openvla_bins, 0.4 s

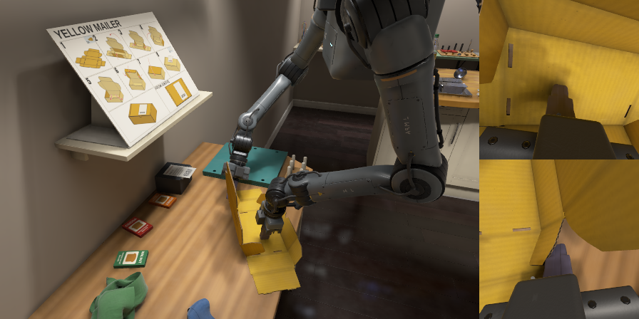R -36 139 1149, -23 97 -10, -91 -25 -34, 0. L 83 252 1015, -15 76 64, -18 -65 73, 0. Base. Camera 1569, 0 -86 -51

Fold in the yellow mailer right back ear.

155 128 108 128 115 156 1 128 128 128 128 128 128 0 128 128 128
